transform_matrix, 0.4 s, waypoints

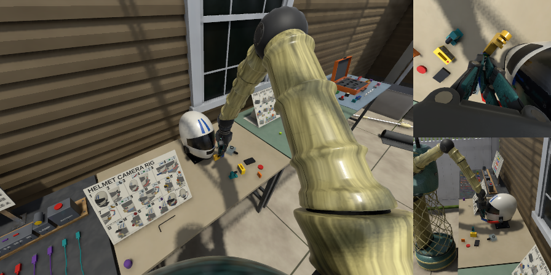R 792 -296 986, 3 0 -100, 75 66 2, 6. Base. Head -15 40. Camera 133 -22 1685, 74 -19 -64, -26 -97 0
matrix: -0.658 0.752 0.026 0.792 0.753 0.659 0.005 -0.296 -0.014 0.023 -1.000 0.986; gripper: 0.006
base: 0.000 0.000 0.000
head: -0.258 0.699

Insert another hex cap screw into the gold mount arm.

matrix: -0.658 0.752 0.027 0.792 0.753 0.658 0.005 -0.296 -0.014 0.024 -1.000 0.982; gripper: 0.000
